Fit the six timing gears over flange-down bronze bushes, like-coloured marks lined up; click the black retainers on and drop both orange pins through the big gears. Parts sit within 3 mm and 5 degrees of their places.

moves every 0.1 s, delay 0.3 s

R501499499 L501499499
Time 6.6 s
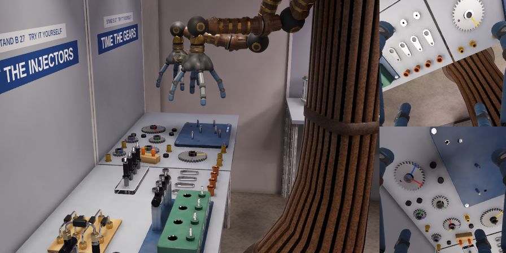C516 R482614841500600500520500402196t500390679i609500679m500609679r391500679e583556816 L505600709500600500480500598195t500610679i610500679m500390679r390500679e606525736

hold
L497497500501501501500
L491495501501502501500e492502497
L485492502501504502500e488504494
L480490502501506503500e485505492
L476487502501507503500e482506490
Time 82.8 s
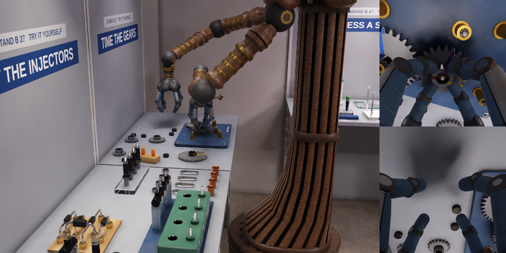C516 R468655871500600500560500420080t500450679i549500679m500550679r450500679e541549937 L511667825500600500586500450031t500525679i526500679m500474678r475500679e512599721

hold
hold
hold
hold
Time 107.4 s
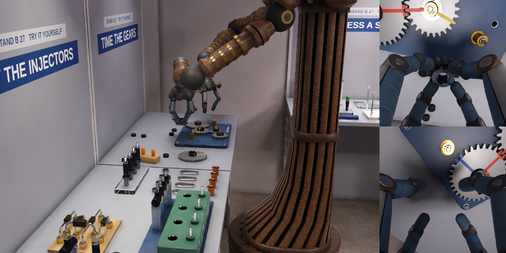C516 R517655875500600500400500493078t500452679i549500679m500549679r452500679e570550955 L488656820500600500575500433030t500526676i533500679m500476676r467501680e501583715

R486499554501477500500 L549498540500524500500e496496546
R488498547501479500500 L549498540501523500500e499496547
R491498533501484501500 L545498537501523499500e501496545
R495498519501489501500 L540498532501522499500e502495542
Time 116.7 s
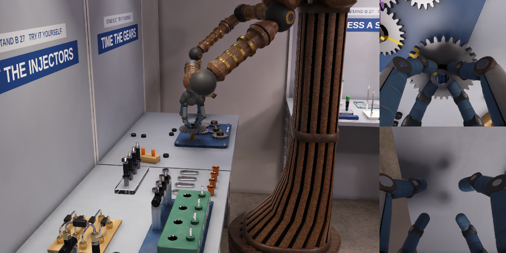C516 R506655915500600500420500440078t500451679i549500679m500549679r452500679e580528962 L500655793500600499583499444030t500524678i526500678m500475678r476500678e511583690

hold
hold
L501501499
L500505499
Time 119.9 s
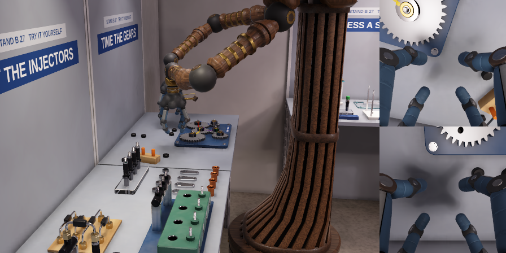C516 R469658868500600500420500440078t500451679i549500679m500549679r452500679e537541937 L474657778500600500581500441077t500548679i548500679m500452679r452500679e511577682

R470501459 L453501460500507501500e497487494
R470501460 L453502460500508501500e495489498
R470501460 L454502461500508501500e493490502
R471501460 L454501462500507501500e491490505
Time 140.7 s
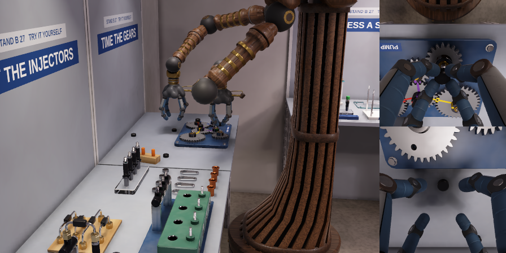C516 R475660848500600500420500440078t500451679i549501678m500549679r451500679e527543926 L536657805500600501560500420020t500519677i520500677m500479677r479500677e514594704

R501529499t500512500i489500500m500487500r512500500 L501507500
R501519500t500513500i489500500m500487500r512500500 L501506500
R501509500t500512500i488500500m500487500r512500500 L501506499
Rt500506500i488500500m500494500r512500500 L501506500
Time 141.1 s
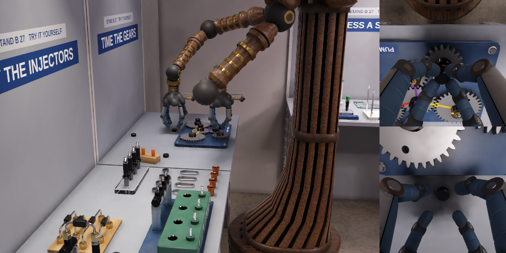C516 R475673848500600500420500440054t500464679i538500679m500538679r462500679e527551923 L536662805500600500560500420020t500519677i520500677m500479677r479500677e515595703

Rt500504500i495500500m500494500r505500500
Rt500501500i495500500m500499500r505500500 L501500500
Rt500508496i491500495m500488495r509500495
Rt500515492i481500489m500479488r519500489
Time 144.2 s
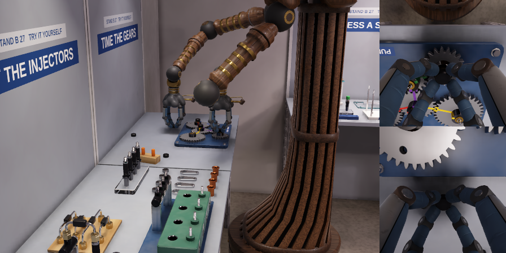C516 R475670848499600500420500440021t500482678i520500677m500522678r480500677e527550923 L536665805500600500560500420025t500521678i522499678m498477678r477500678e516596703

R541489505e516494519 L479478480t500517501i517501502m500483501r482500501
R547497506e518498519 L467486470500502500500t500519501i520501501m500481501r480500501
R548500506e518499518 L458497463499503500500t500515501i517501501m500484501r485500501
R547501505e517500516 L454503460499504500500t500509500
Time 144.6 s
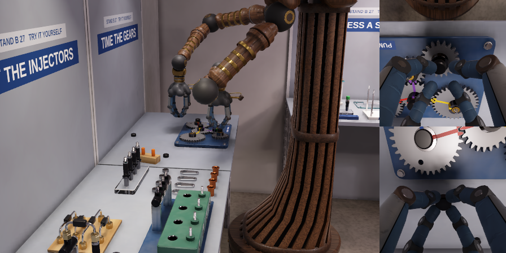C516 R485657850499600500420499440021t500482678i520500677m500522678r480500677e530541930 L533658802500600501559501420041t500531678i529499678m500470678r469500678e514594701

R547501505500500499500e518501516 L455503460500504500500
R547501506e519502516 L455503461500503500500i502500500
R547501506e519504514 L455503461500503501500
R544501506e518504513 L455503461500503501500
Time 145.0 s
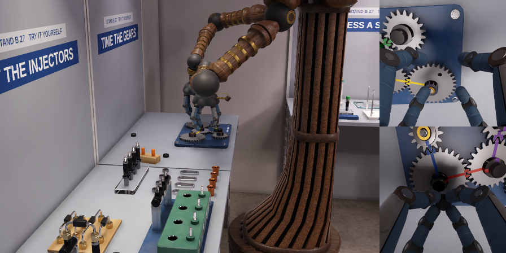C516 R505657852499600500420499440021t500482678i520500677m500522678r480500677e539540938 L514657786500600500555500417076t500548679i548500679m500452679r452500679e514583684

R539500505e516503511 L455502461500503500500
R528500503e511503507 L455502461500503500500
R517500501e505502503 L456503461500503501500
R509500501e502500502 L459503464499503501500
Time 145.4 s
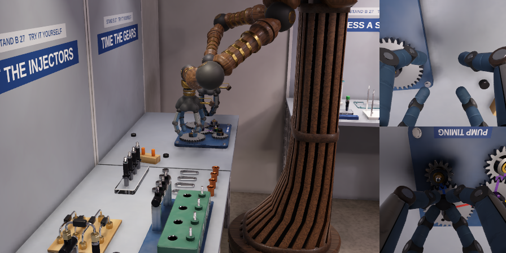C516 R525657855499600500420499440021t500482678i520500677m500522678r480500677e548541945 L494658769500600500551500414078t500548679i549500679m500451679r452500679e517572670

Re500500500 L463502469499503501500
Rt500525484i468502478m501463473 L473501477500503501500
L485500486
L494499494
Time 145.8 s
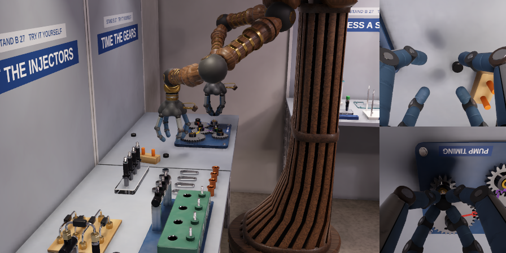C516 R531657856500600500420500440021t500482678i520500677m500522678r480500677e552542947 L475660753500600500547500412078t500548679i549500679m500451679r451500679e520564662

hold
R501500500
L502500500
hold
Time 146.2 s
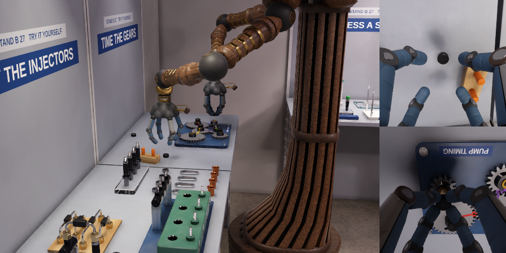C516 R531657856500600500420500440021t500482678i520500677m500522678r480500677e552542947 L468660747500600500545500411078t500548679i549500679m500451679r451500679e520562660

hold
hold
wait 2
R501505500 L501510499t500495500i494500500m500506500r506500500
R501510500 L501522499t500489500i488500500m500512500r511500500
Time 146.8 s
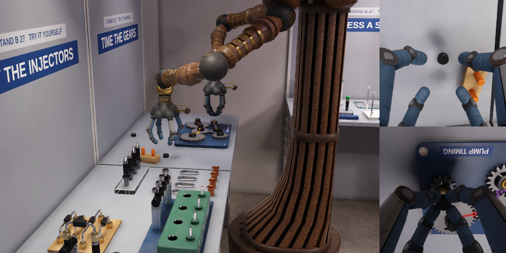C516 R531658856500600500420500440021t500482678i520500677m500522678r480500677e552542947 L468660747500600500545500411078t500548679i549500679m500451679r451500679e520562660

R501511500 L501531500t500488500i488500500m500513500r512500500e499514509
R501509500 L501534500500500500500t500488500i487500500m500513500r512500500
R501507500 L501529499t500488500i487500500m500513500r512500500
R501506500 L502519500t500488500i487500500m500513500r512500500
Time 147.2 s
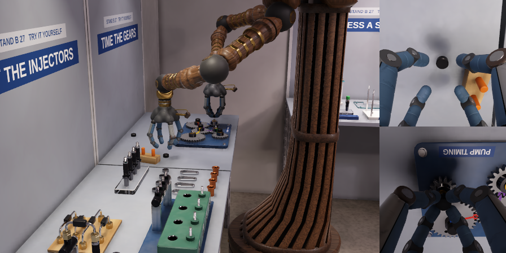C516 R531661856500600500420500440021t500482678i520500677m500522678r480500677e552544947 L469667747500600500545500411064t500541679i542500679m500458679r458500679e521565661

R501506500 L501509500t500488500i487500499m500513499r513500499
R501506500 Lt500497499i494500498m500506498r506500498
Lt500489494i483500491m500517491r517500491
Lt500481488i471500482m500529482r528500483
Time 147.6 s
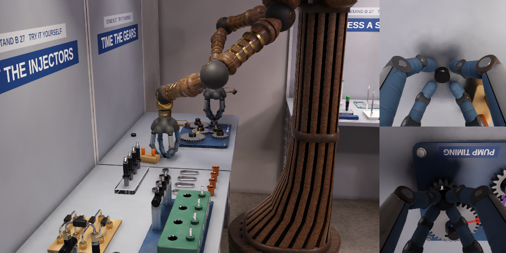C516 R531664856500600500420500440021t500482678i520500677m500521678r480500677e552547947 L468678747500600500545500411034t500527679i527500679m500473679r472500679e521570664

Lt500475486i465500477m501535477r534499478
L501499500
Lt500477486
R501505499e497501498 Lr533499478
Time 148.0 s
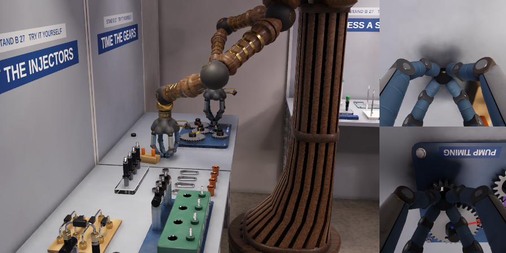C516 R531665856500600500420500440021t500482678i520500677m500521678r480500677e552547946 L468678747500600500545500411021t500521677i520500677m499480677r479501676e521571665

R501508499 Lm501534477
R501512500t500525483i469503479r531501479
R502516499t500525484i467500477m501464476r533500476
hold
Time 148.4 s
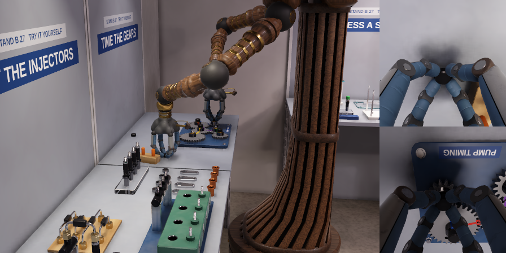C516 R531665856500600500420500440021t500481678i520500677m499521678r480500677e552547946 L469678747500600500545500411020t500520677i520500677m499480677r480501676e521571665

hold
R501508500
R501503500
R501503500
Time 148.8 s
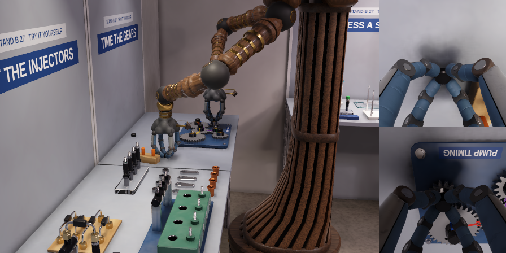C516 R531666856499600500420500440020t500482677i519499676m498521677r479499677e552548946 L469678747500600500545500411020t500520677i520500677m499480677r480501676e521571665

hold
hold
R501500500
R501497500
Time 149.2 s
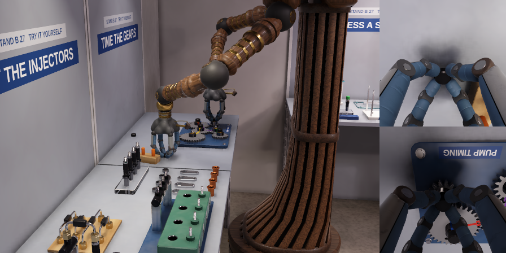C516 R531666856500600500420500440021t500481678i519499676m498521677r480499677e552548946 L468678747500600500545500411020t500520677i520500677m499480677r480501676e521571665

hold
hold
Rt500519489i475501484m501472483r526500484 L501495500
R501500499t500507496i491500495m500490495r509500495 L501489500
Rt500499500i501500500m500501500r499500500 L501479500
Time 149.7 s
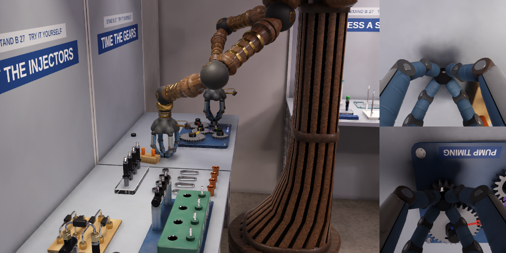C516 R531665856500600500420500440021t500481678i520499676m499522678r480500677e552548946 L468678747500600500545500411020t500520677i520500677m499480677r480501676e521571665

R501498500t500499500i501500500 L501471500
R502492500t500499500i502500500m500502500r499500500 L502465501e493481495
R499485499t500498499i502500499m500502499r499500499 L504464505i467502477m502534477
R485478496t500493499i506500500m500505499r495500499e488483496 L510471515
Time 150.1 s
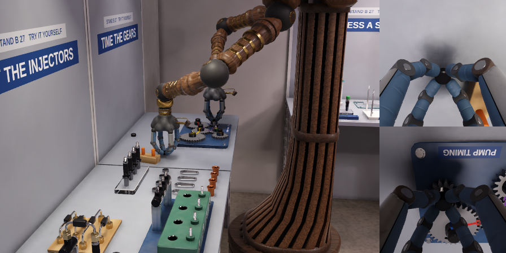C516 R531665856500600500420500440023t500480678i521499677m498522678r478499677e552548946 L469673747500600500545500411020t500520677i520500677m499480677r480501676e521569663

R469476492t500487500i513501501m501511500r487500500e479480490 L516481525
R452484487t500483501i518501502m501516501r482500502e472487483 L519491531
R441495484t500481501i521501502m501519501r479501502e468496476 L520498533
R438499483t500485500i517501501m501516501r483501501e468500473 L521501533
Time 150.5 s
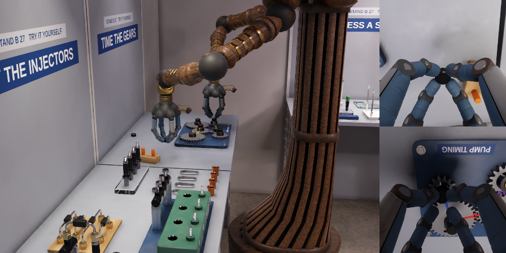C516 R529659855500600500420500440029t500477678i523499676m498525677r476499677e550543946 L471659750500600500545500411020t500520677i520500677m500480677r480500676e519562661

R438499483i510500501r490500501e470502472 L522500533
R438499484t500496500e472502472 L522500533
R439499484e472505468 L522500534
R439499484e474505468 L521500534
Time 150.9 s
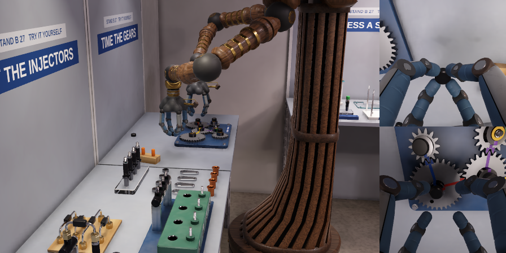C516 R504655849501600500420501440069t500456679i544500679m499544678r455500678e537540936 L479657764500600500545500411020t500520677i520500677m500480677r480500676e514564668

R438500484e474505465 L521500533
R438500483e475507462 L521500533
R439499483e476511458 L521501533
R443499485e479509459 L520500531
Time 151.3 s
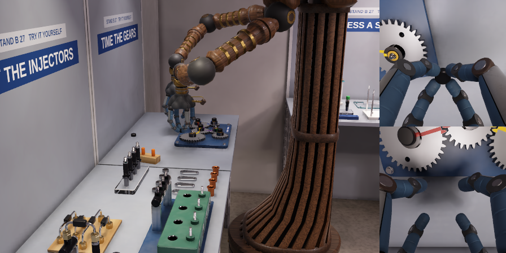C516 R476655841501600500420501440078t500452679i548500679m500549679r451500679e524541923 L488657779500600500545500411020t500520677i520500677m500480677r480500676e509569678

R450500488e482508461 L518500527
R465500491e487508469 L513500520
R479499495e493506480 L509500512
R491499499e497502491 L505499505
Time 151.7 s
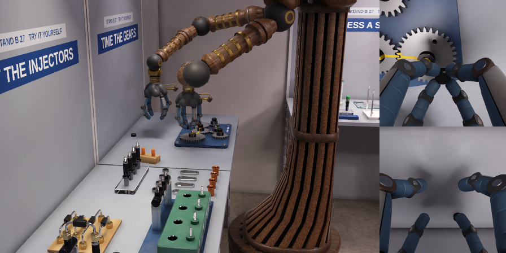C516 R449655834501600500420501440078t500452679i548500679m500549679r451500679e514544905 L496658793500600500545500411020t500520677i520500677m500480677r480500676e505574690

hold
hold
hold
R501500500
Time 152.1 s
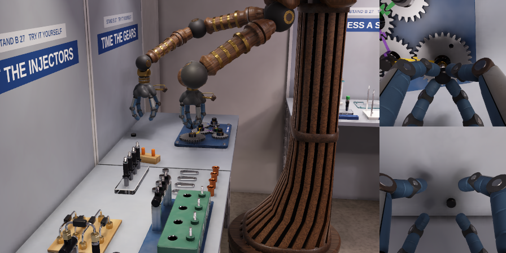C516 R438655831501600500420501440078t500452679i548500679m500549679r451500679e510545896 L500658799500600500545500411020t500520677i520500677m500480677r480500676e503576696

hold
L501503500
L501508501
L501510501
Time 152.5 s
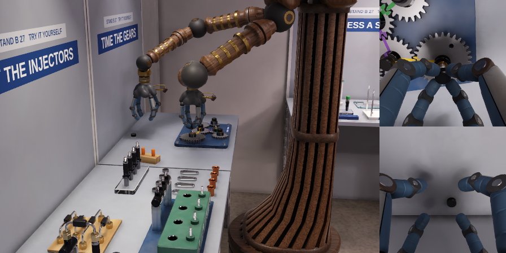C516 R438655831500600500420500440078t500452679i548500679m500549679r451500679e510545896 L500658799500600500545500411020t500520677i520500677m500480677r480500676e503576696

L501509500
L501508500
L501507500
L501506500
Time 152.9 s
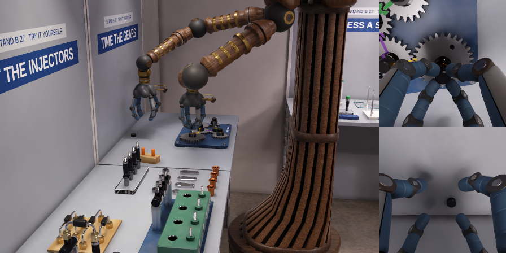C516 R438655831500600500420500440078t500452679i548500679m500549679r451500679e510545896 L500661799500600500545500411020t500520677i520500677m500480677r480500676e504578696

L501505500
L501504500
hold
hold
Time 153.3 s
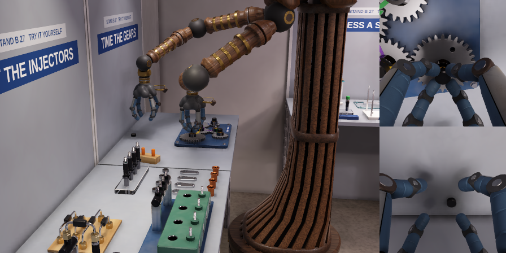C516 R438655831500600500420500440078t500452679i548500679m500549679r451500679e510545896 L500664799500600500545500411020t500520677i520500677m500480677r480500676e505579696

L502504500
L502508500t500477485i466500477r532500479
L502512500
L501516500t500477486m500534477r533500478
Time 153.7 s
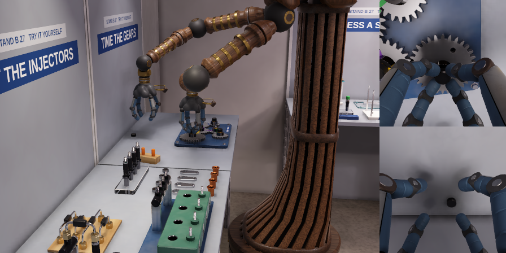C516 R438655831500600500420500440078t500452679i548500679m500549679r451500679e510545896 L500665799500600500545500411020t500520677i520500677m500480677r480500676e505580696

L502514499
L502513499
L501508499
L502503499
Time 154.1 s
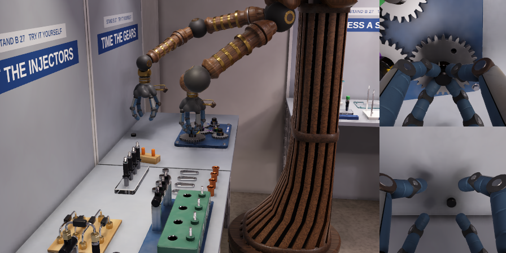C516 R438655831500600500420500440078t500452679i548500679m500549679r451500679e510545896 L500666800500600501545501411019t500520677i519501676m500481676r480501676e506580697

L502502499
hold
hold
hold
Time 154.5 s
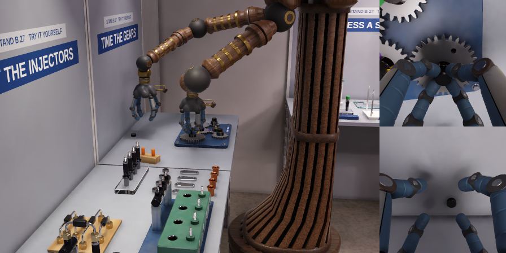C516 R438655831500600500420500440078t500452679i548500679m500549679r451500679e510546896 L500666799500600500545500411019t500520677i519500676m499481676r480501676e506581696

L502500500
L501498500
L501497500
hold
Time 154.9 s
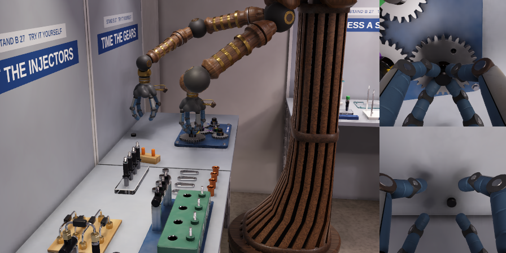C516 R438655831500600500420500440078t500452679i548500679m500549679r451500679e510545896 L500666799500600500545500411019t500520677i519500676m499481677r480500676e506581696

hold
R501499499 L502499499t500488494i482499490m500518490r518500490e497496502
R500500498 L502500499t500500499i499500500m500501500r501500500e498497502
R499501497 Lt500501500i501500500m500499500r499500500
R497501495 L501499500t500502500i501500500r499500500
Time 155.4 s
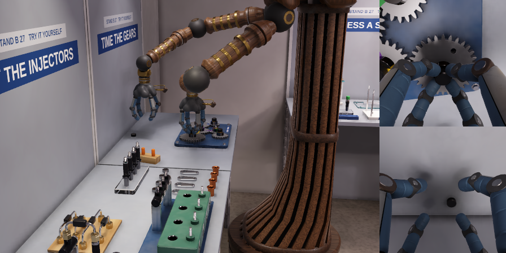C516 R438655831500600500420500440078t500452679i548500679m500549679r451500679e510545896 L500666799500600500545500411020t500520677i519501677m500481677r480500677e505580697

R496502494 L501494500t500502500i501500499m500499499r499500499
R497502493 L501485499t500502499i502500499m500499499r498501499
R497502493 L499470496t500509500i511500500m500490500r490501500
R497501493 L494461490500501500500t500513501i516500501m500485501r486501501
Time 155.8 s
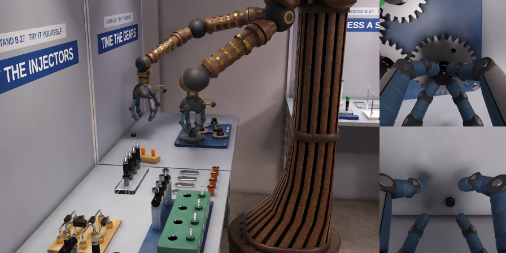C516 R437656830500600500420500440078t500452679i548500679m500549679r451500679e509546894 L500666799500600500545500411024t500522677i521501678m500478678r477499678e505579697

R497501493 L484470474t500512502
R496502494 L474484459499501500500t500507501i508499501r493500501e506478465
R497502493 L468493451499502500500m500497501r497500501e510478461
R496502493 L467498450e514481462
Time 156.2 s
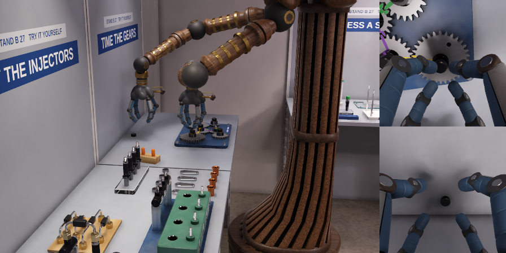C516 R435657826500600500420500440078t500452679i548500679m500549679r451500679e508547890 L499654797500600500544500410040t500530677i529501677m500471677r470500677e504575693

R496502494 L468500450500501499500i501500501e516484465
R497501494 L469499451500502500500t500501500r499500500e516484468
R498501494 L468499451e515485472
R497501494 L468499451499501500500e514486476
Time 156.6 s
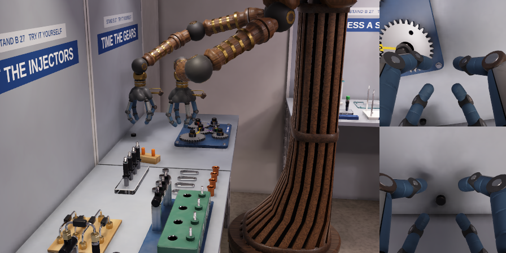C516 R433658823500600500420500440078t500452679i548500679m500549679r451500679e507548886 L486650777500600500542500409055t500537679i537500678m500462679r463500679e508566677

R496502494 L469499451499502500500e513487480
R497502494 L469499452e512488482
R497501495 L471499455500501501500e510490486
R498501495 L475498461500502501500e507492490
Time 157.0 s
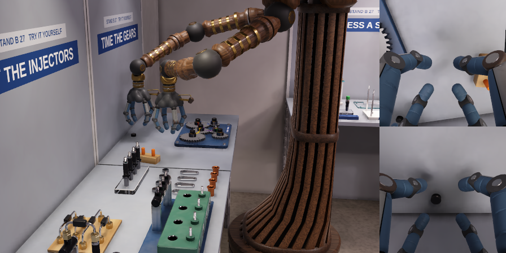C516 R431659821500600500420500440078t500452679i548500679m500549679r451500679e506549882 L471650755501600500540500408056t500538679i538500679m500462679r462500679e516559663

R499500497 L482498472
R500500499 L489499484
L496499493
R501499501
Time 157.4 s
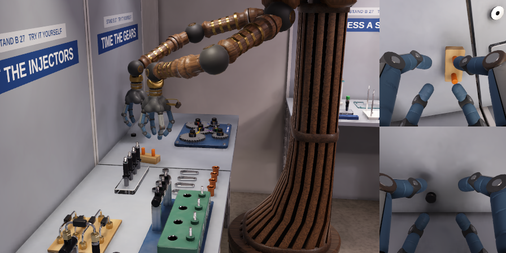C516 R429660818500600500420500440078t500452679i548500679m500549679r451500679e506550878 L458650735500600500537500407056t500538679i538500679m500462679r462500679e521554656

hold
hold
L501499501
hold
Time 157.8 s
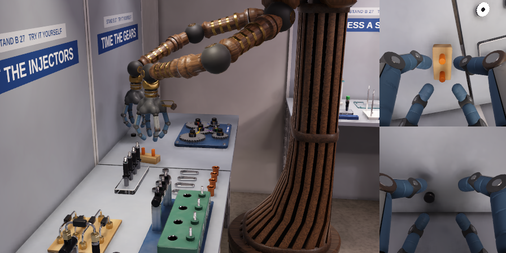C516 R428660817500600500420500440078t500452679i548500679m500549679r451500679e505551877 L455650730500600500537500407056t500538679i538500679m500462679r462500679e523553654

hold
L501498502
R502499502
hold
R501499501 L501499501
hold
